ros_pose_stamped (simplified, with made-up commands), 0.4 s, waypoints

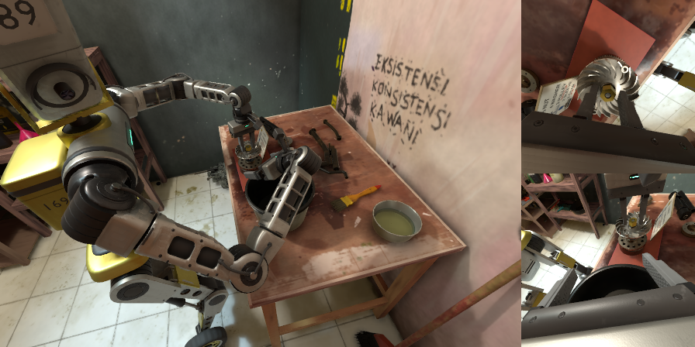R 427 -51 966, -26 79 -55, 95 31 0, 110. L 455 139 912, 0 0 -100, -100 -4 0, 34. Base. Camera 212 -584 1474, 26 68 -69, 89 -44 -9
right_pose: {position: {x: 0.4269, y: -0.0512, z: 0.9665}, orientation: {x: -0.518, y: -0.712, z: -0.279, w: 0.384}}
right_gripper: {position: 0.1100}
left_pose: {position: {x: 0.4549, y: 0.1389, z: 0.9115}, orientation: {x: -0.723, y: 0.691, z: -0.001, w: 0.003}}
left_gripper: {position: 0.0339}
base: {forward: 0.0000, left: 0.0000, turn_left: 0.000}

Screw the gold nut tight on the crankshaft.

right_pose: {position: {x: 0.4269, y: -0.0511, z: 0.9665}, orientation: {x: -0.518, y: -0.712, z: -0.279, w: 0.385}}
left_pose: {position: {x: 0.4553, y: 0.1391, z: 0.9118}, orientation: {x: -0.947, y: 0.321, z: -0.002, w: 0.001}}
base: {forward: 0.0000, left: -0.0001, turn_left: 0.000}
